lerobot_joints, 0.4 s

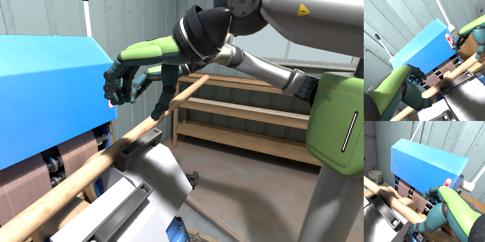R joints 111 22 -96 82 -119 60 -92, 707 -4 1247, 32 34 -88, 94 -20 27, 75, tips 15 2 125, 21 92 126, 4 92 125, -12 93 122, -27 94 108. L joints -54 142 65 68 122 -45 -8, 715 208 1310, 26 -16 -95, -81 49 -31, 50, tips 15 -14 124, 21 -80 126, 4 -80 125, -12 -80 122, -27 -82 109. Camera 693 572 1422, -13 -92 -37, -99 13 4
{"right_j1.pos": 110.6, "right_j2.pos": 21.8, "right_j3.pos": -96.2, "right_j4.pos": 81.8, "right_j5.pos": -118.7, "right_j6.pos": 59.8, "right_j7.pos": -91.8, "right_grip.pos": 78, "right_thumb_x.pos": 15.1, "right_thumb_y.pos": 2.0, "right_thumb_z.pos": 124.6, "right_index_x.pos": 21.0, "right_index_y.pos": 91.7, "right_index_z.pos": 125.8, "right_middle_x.pos": 4.0, "right_middle_y.pos": 91.7, "right_middle_z.pos": 125.3, "right_ring_x.pos": -12.5, "right_ring_y.pos": 92.5, "right_ring_z.pos": 121.7, "right_little_x.pos": -27.3, "right_little_y.pos": 93.6, "right_little_z.pos": 107.6, "left_j1.pos": -54.1, "left_j2.pos": 141.7, "left_j3.pos": 65.2, "left_j4.pos": 68.0, "left_j5.pos": 122.2, "left_j6.pos": -44.9, "left_j7.pos": -7.8, "left_grip.pos": 53, "left_thumb_x.pos": 15.0, "left_thumb_y.pos": -14.3, "left_thumb_z.pos": 124.5, "left_index_x.pos": 21.0, "left_index_y.pos": -79.6, "left_index_z.pos": 125.6, "left_middle_x.pos": 4.1, "left_middle_y.pos": -79.8, "left_middle_z.pos": 125.4, "left_ring_x.pos": -12.5, "left_ring_y.pos": -80.1, "left_ring_z.pos": 121.6, "left_little_x.pos": -27.2, "left_little_y.pos": -81.9, "left_little_z.pos": 109.4}

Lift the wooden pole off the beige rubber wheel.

{"right_j1.pos": 109.8, "right_j2.pos": 22.0, "right_j3.pos": -96.7, "right_j4.pos": 82.5, "right_j5.pos": -120.2, "right_j6.pos": 59.3, "right_j7.pos": -90.4, "right_grip.pos": 78, "right_thumb_x.pos": 15.2, "right_thumb_y.pos": 1.7, "right_thumb_z.pos": 124.6, "right_index_x.pos": 21.0, "right_index_y.pos": 92.4, "right_index_z.pos": 125.5, "right_middle_x.pos": 4.0, "right_middle_y.pos": 91.8, "right_middle_z.pos": 125.3, "right_ring_x.pos": -12.5, "right_ring_y.pos": 92.0, "right_ring_z.pos": 121.7, "right_little_x.pos": -27.1, "right_little_y.pos": 93.6, "right_little_z.pos": 107.8, "left_j1.pos": -54.0, "left_j2.pos": 141.6, "left_j3.pos": 65.1, "left_j4.pos": 68.2, "left_j5.pos": 122.1, "left_j6.pos": -44.6, "left_j7.pos": -7.5, "left_grip.pos": 53, "left_thumb_x.pos": 15.2, "left_thumb_y.pos": -14.0, "left_thumb_z.pos": 124.5, "left_index_x.pos": 20.9, "left_index_y.pos": -79.8, "left_index_z.pos": 125.6, "left_middle_x.pos": 4.1, "left_middle_y.pos": -79.7, "left_middle_z.pos": 125.4, "left_ring_x.pos": -12.5, "left_ring_y.pos": -79.9, "left_ring_z.pos": 121.6, "left_little_x.pos": -27.5, "left_little_y.pos": -81.9, "left_little_z.pos": 109.0}
